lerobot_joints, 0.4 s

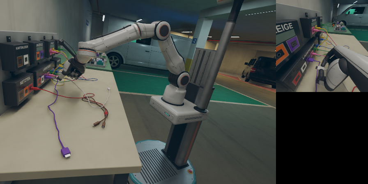R joints 3 36 83 -75 65 130, 788 -210 927, 52 -17 -84, -31 -95 0, 2, tips 26 49 154, 26 82 156, 9 64 89, -15 61 79, -32 60 72. Torso joints 448. Base. Camera 821 722 1210, -50 -81 -31, -86 47 18
{"j1.pos": 3.3, "j2.pos": 36.1, "j3.pos": 83.1, "j4.pos": -74.6, "j5.pos": 65.1, "j6.pos": 130.2, "grip.pos": 2, "thumb_x.pos": 25.7, "thumb_y.pos": 49.5, "thumb_z.pos": 153.9, "index_x.pos": 26.2, "index_y.pos": 82.1, "index_z.pos": 156.2, "middle_x.pos": 8.9, "middle_y.pos": 64.0, "middle_z.pos": 88.6, "ring_x.pos": -14.8, "ring_y.pos": 61.3, "ring_z.pos": 79.2, "little_x.pos": -31.7, "little_y.pos": 59.6, "little_z.pos": 71.9, "t1.pos": 448.0, "forward.pos": 0.0, "left.pos": 0.0, "turn_left.pos": 0.0}

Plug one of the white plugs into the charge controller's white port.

{"j1.pos": 3.7, "j2.pos": 44.8, "j3.pos": 70.9, "j4.pos": -72.5, "j5.pos": 68.7, "j6.pos": 125.8, "grip.pos": 0, "thumb_x.pos": 27.7, "thumb_y.pos": 68.4, "thumb_z.pos": 145.9, "index_x.pos": 29.8, "index_y.pos": 63.1, "index_z.pos": 146.2, "middle_x.pos": 8.9, "middle_y.pos": 63.9, "middle_z.pos": 89.1, "ring_x.pos": -15.1, "ring_y.pos": 61.7, "ring_z.pos": 78.9, "little_x.pos": -31.3, "little_y.pos": 59.6, "little_z.pos": 72.5, "t1.pos": 448.1, "forward.pos": -0.1, "left.pos": 0.0, "turn_left.pos": 0.0}
